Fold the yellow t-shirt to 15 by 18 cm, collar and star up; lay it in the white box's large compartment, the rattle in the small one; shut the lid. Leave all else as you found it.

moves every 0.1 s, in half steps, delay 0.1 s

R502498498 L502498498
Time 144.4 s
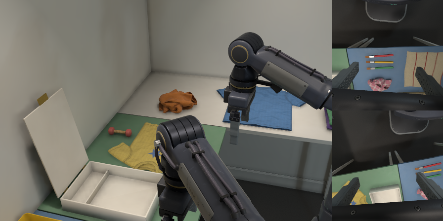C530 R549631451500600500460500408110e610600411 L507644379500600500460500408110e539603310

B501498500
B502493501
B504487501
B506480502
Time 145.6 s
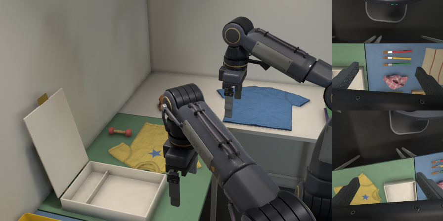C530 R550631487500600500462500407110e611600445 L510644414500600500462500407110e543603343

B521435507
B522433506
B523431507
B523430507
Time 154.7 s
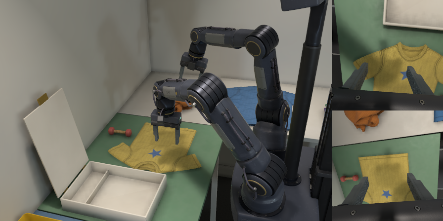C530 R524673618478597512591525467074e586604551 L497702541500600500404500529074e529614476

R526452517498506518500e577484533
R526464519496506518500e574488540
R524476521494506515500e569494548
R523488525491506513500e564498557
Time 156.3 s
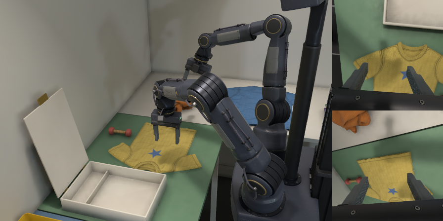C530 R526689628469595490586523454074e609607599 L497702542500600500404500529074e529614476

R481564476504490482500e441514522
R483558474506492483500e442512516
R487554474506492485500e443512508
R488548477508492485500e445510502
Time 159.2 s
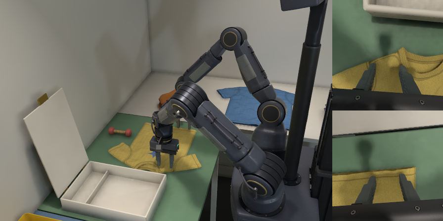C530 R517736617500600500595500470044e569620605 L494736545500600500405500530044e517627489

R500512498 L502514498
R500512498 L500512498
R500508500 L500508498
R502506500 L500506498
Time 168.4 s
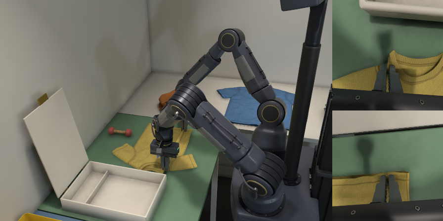C530 R517739617500600500595500470004e568621606 L495739545500600501405500530004e516628490

R511458495 L511458495
R510454497 L511452495
R510450497 L511450495
R513450495 L511450495
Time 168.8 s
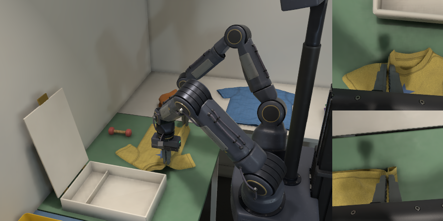C530 R519730617500600500595500470004e574617604 L496730544500600501405500530004e519624486

R513452495 L511452495
R510454497 L511454495
R508458497 L511458495
R506466497 L509466495
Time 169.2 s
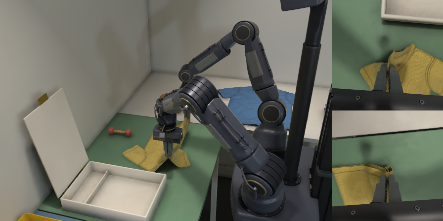C530 R521720616500600500595500470004e581613602 L498720543500600501405500530004e524619482

R506474497 L507474495
R504484498
L502496498
hold
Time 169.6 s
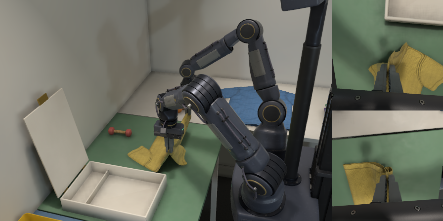C530 R522715616500600500595500470004e584611601 L499716543500600501405500530004e526617480

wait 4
R502496498 L502496498
R508484497 L506484497
R515470494 L513470495
R519456492 L519458492
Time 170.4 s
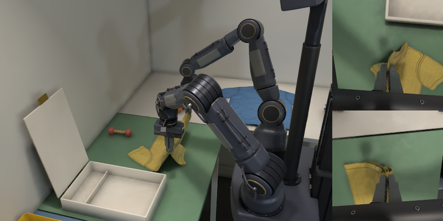C530 R523714616500600500595500470004e585611601 L500714543500600501405500530004e526617480

R521450492 L523450490
R523444492 L523444490
R525442491 L523442490
R525440491 L525440491
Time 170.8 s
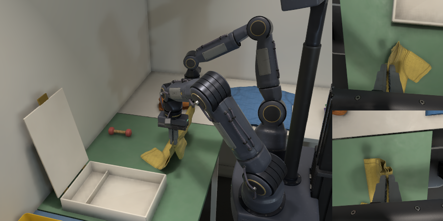C530 R527703614500600500595500470004e594608598 L504703541500600501405499530004e532613475

R527440491 L527440491
R527442491 L527442491
R527444491 L527444491
R527446491 L527446491
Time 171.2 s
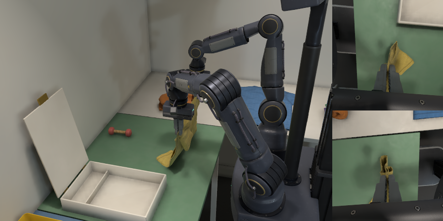C530 R533691613500600500595500470004e603606596 L510691540500600501405499530004e538609470

R525452491 L525452491
R525456493 L525458491
R525460493 L525462491
R527462491 L527462489
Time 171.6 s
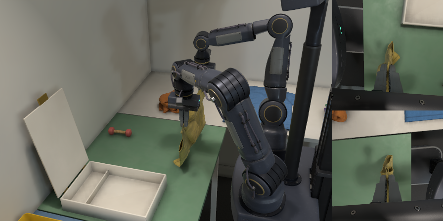C530 R538681611500600500595500470004e611605593 L515681538500600501405500530004e543607466

R527464489 L527462489
R527464489 L527464489
R527464491 L527466489
R527466491 L527468491
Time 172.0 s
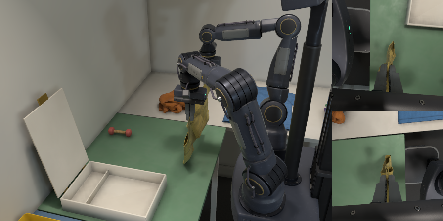C530 R543673609500600500595500470004e618605592 L521673536500600501405500530004e547605463

R527470491 L527470491
R523474492 L523472490
R521474492 L521474492
R519478494 L517480494
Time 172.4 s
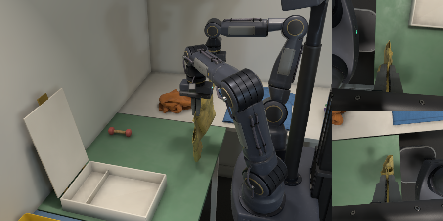C530 R548667608500600500595500470004e624606590 L526667534500600501405499530004e550604460

R515482496 L515484494
R508492497 L509490495
L504496496
R502500498
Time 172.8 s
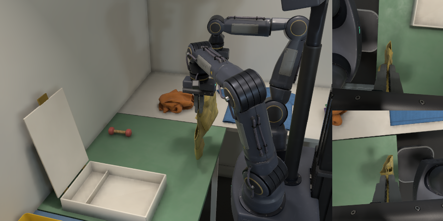C530 R551664607500600500595500470004e627606589 L528664534500600501405500530004e552604458

R502498498
hold
hold
hold
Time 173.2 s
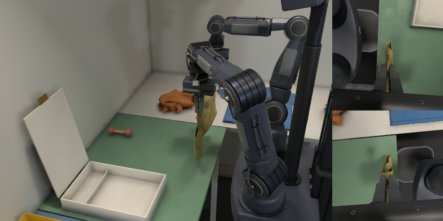C530 R551664607500600500595500470004e627606589 L528664534500600501405500530004e552604458

hold
hold
hold
R494508501 L494508501
R483518504 L483518504
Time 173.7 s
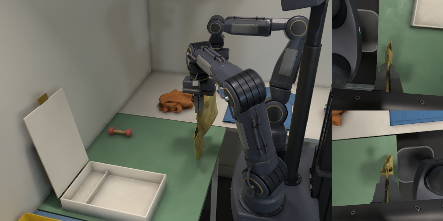C530 R551664607500600500595500470004e627606589 L528664534500600501405500530004e552604458

R477524508 L475524505
R473526507 L473526507
R471530507 L471530507
R469532509 L469532509
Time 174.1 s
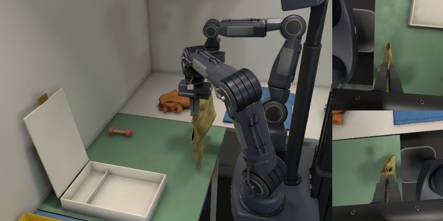C530 R546669608500600500595499470004e622605591 L523669535500600501405500530004e549605461

R467534510 L467534508
R465536510 L463536510
R461540510 L459540512
R459540512 L459540512
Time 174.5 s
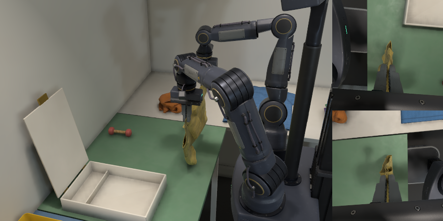C530 R538677611500600500595499470004e613605593 L516677538500600501405500530004e544606465

R457540511 L459542512
R457542511 L457542511
R457542511 L457542511500500500500
R456544513 L456544513
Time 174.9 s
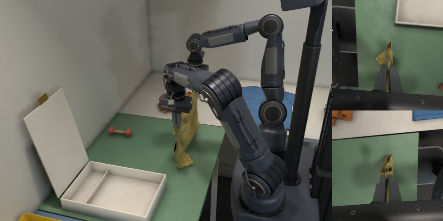C530 R529686614500600500595499470004e602606596 L506686541500600501405500530004e537609470

R458544514 L457544511
R459544512 L459546512
R457546511 L457546511
R454548513 L454548513
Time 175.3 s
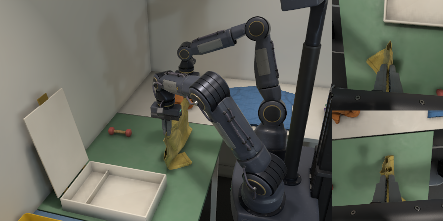C530 R519696617501600500595499470004e590609599 L497696544501600500405500530004e530614476

R454550513 L454550513
R454550513 L454552513
R454548513 L454550513
R454548513 L454548515
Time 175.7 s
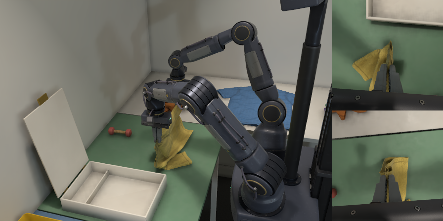C530 R509707620501600500595499470004e578614602 L487707547501600500405500530004e522620483

R454546513 L454546513
R455544511 L455544511
R455542511 L455542511
R454540513 L454540513
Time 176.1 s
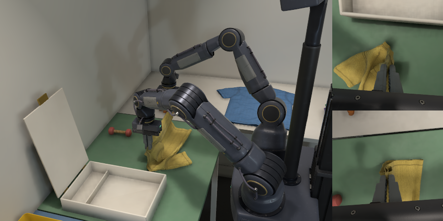C530 R499717623501600500595499470004e566621605 L477717550501600500405500530004e516628489

R454538513 L454538513
R454536513 L454536513
R459534512 L457534511
R460532512 L460532512
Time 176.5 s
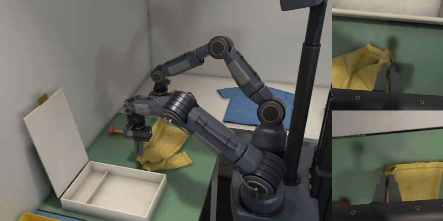C530 R489726626501600500595499470004e556631607 L466726553500600500405500530004e510638494

R465528510 L465528510
R467524508 L467524508
R469520507 L469522509
R469520507 L471520507
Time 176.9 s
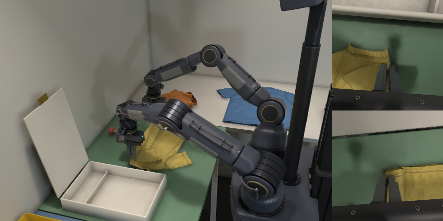C530 R481732629500600500595499470004e549639608 L458732556500600500405500530004e506647499

R475516507 L475516505
R481512504 L481512504
R492504501 L492506501
R498500500 L498500500
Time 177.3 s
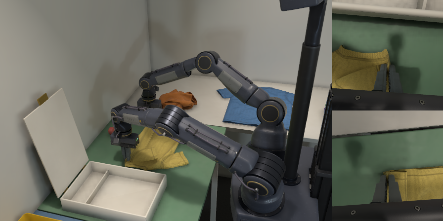C530 R475736630500600500595499470004e544646608 L453736558500600500405500530004e504655502

hold
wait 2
R502498498502500500508 L502500498500500500508
R500498500 L500500498
R496498500500500500520 L496500500500500500520
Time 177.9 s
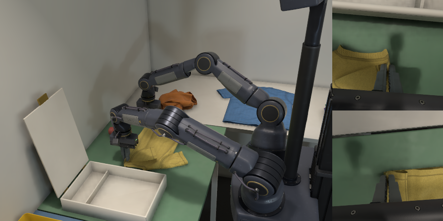C530 R475737631500600500595500470004e544647608 L452737558500600500405500530004e504655503

R494500501 L494498501
R492498501500500500521 L494496501500500500524
R496492500 L496492500
R498482498 L498484498
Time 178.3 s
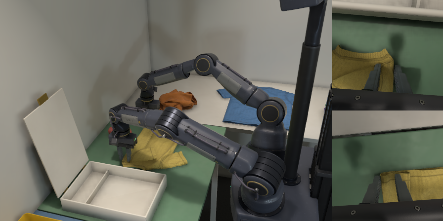C530 R473737631500600500595500470028e542649608 L451737558500600500405500530029e504657504

R500470498 L500472498
R502460496500500500506 L502460498500500500506
R507450495 L508450497
R511446495 L513446495
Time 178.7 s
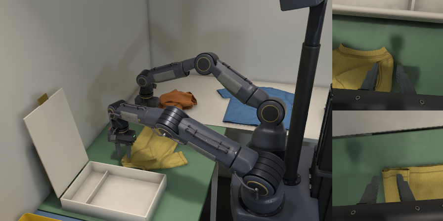C530 R473731631501600500595499470034e543647607 L450731559501600500405500530034e504655504

R511462495 L511464495
L504486496
hold
hold
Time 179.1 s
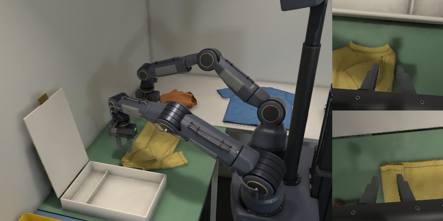C530 R474724631500600500595500470034e546642606 L452724558500600500405500530034e506651503

R513480495 L515482496
R523462492500500500503 L527462491500500502503
R529446491 L536444488
R534440488500500500505 L540440486500500500504
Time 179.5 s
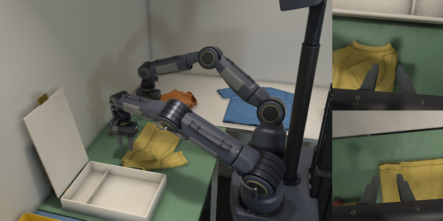C530 R476721630501600500595499470034e548639606 L454721558500600500405500530034e507647501

R536438486e534454486 L543440489
R538440486 L545442489
R540450488 L548450487
R542458486 L548458485
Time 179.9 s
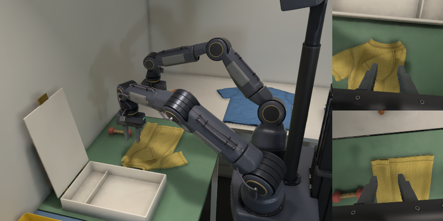C530 R484708628500600500595500470039e556629604 L463708555500600500405500530038e512635495

R544470485 L550470485
R546478485 L554480486500500500503
R550486485 L556486486
R552486484 L560488486
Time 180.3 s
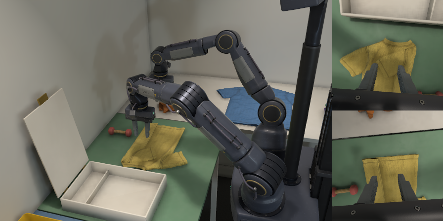C530 R493702625500600500595500470039e565621603 L473702552500600500405500530038e518626490

R554488482 L562488487
R554488482 L562488485
R552490482 L558490486
R546490483 L552492488
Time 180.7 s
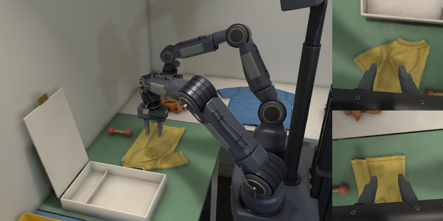C530 R504699622500600500595500470039e575615601 L486699550499600500405499530041e524619484

R538492488 L541494490
R531494491 L535494492
R517498494 L521496496
R506498497
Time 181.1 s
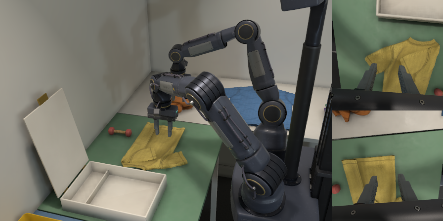C530 R512698619500600500595500470039e583611600 L495698548500600500405500530041e529615481

hold
L500498496
hold
hold
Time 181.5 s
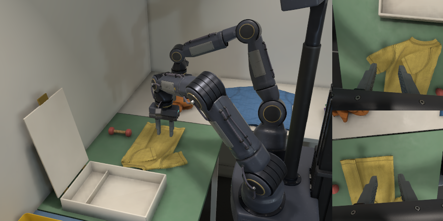C530 R513698619501600500595499470039e583611600 L496698548500600500405500530041e529615481

hold
hold
R502496496
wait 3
R502516498 L510514501500500500497
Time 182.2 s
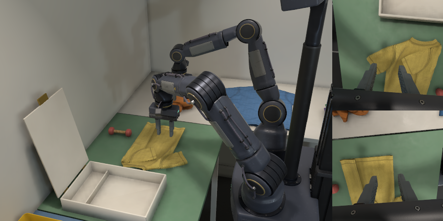C530 R513698619501600500595499470039e583611600 L496698548500600500405500530041e529615480

R502534498502500502497 L519532506
R502548498 L527548513
R502552496500500500500 L531554515
R504560496 L534560516
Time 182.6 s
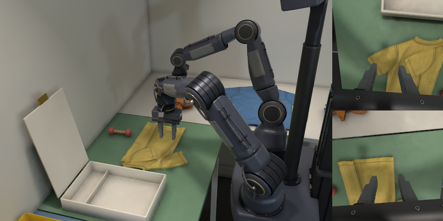C530 R513704618500600500595500470039e582612601 L499704549500600500405500530041e528616483

R504564496500500500495 L536566518502500500497
R504564496 L534564518
R504564496 L534564516
R502562496 L533562516
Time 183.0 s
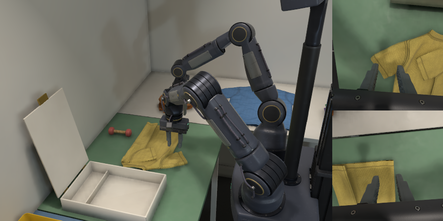C530 R513718618500600500595500470032e576615603 L506718553500600500405500530035e527619489

R502556496500500500496 L529558513500500500497
R502546496 L521546510
R502538496 L515538506
R502528498 L508530501e487518513
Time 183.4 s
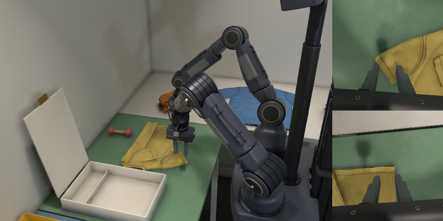C530 R514730618501600500595499470028e570619605 L512730556500600500405500530032e525622496

R500522498 L504524498
R500520498 L504520498
R502518498 L504518500
R502516500 L502516500
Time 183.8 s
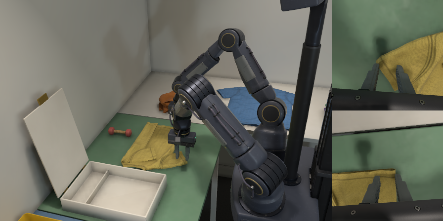C530 R513736618500600500595500470028e567621606 L513736557500600500405500530032e523625499

R502514500 L502514500
R500510498 L502512498
R500508496 L502508498
L500504498
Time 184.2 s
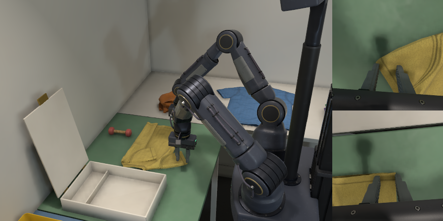C530 R514739618500600500595500470028e566623606 L513740557500600500405500530032e523627501

R502500498
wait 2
R500500498500500500496 L500500498500500500495
R498500500500500500490 L498500500500500500490
R496500500500500500490 L496500500500500500490
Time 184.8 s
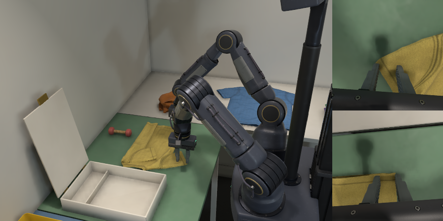C530 R514740618500600500595500470028e565623607 L513740557500600500405500530032e522627501

L496500500500500500490
R498500500 L496500500
R498500500500500500496 L498500500500500500490
L496500500
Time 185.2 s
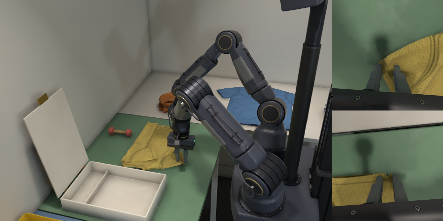C530 R513740618500600500595500470014e565624607 L512740557500600500405500530023e522628501

R498500498500500500497 L496500500
R498500498 L496500500
R496500500500500500494 L498500500500500500494
R494500499500500500494 L496500500500500500494
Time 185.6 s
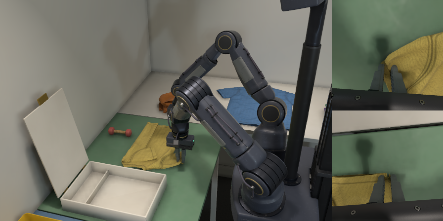C530 R512740618500600500595500470005e565624607 L511740558500600500405500530006e522628501

R494500499 L494500501502500500495
R496500500
L498500500
hold
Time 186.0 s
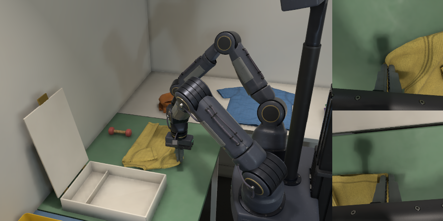C530 R511740619500600500595500470003e564624607 L510740558500600501405500530003e521628501

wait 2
R500496498500498498500 L496490500
R500492498498498496500 L494480499
R498488498498500496500 L492472501
R498486498498500496500 L490468501
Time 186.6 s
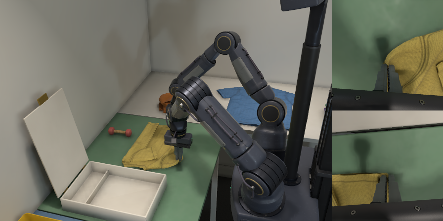C530 R511739619502600499596498471003e564625607 L509738558500600501405500530003e521628500

R498484498498500496500 L488466503
R498486500498500496500 L486468502
R498486500499500494500 L483470504498500500500
R496486500499500492500 L479470506498500498500
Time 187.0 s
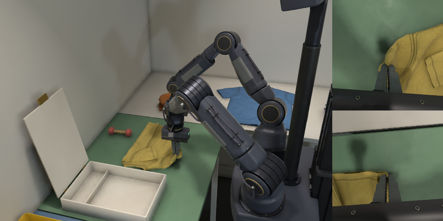C530 R510736619505600498595495471003e564625607 L506731559500600501405500530003e522626497

R492486499499500490500 L475470505
R492486501497500490500 L469472507500500496500
R492488501497500492500 L467478508
R492490503497500492500 L467482508498500498500
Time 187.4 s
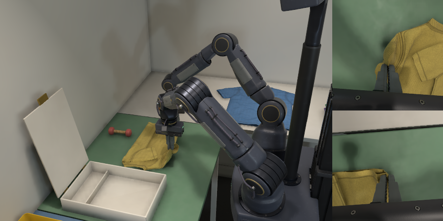C530 R508734619512599496595487471003e561626606 L500725561503600500405502530003e521627497

R490490501497500490500 L469488509498500498500
R490492501497500490500 L467492508498500496500
R488494501497500490500 L463494510498502496500
R490496503497500490500 L463494510498500496500
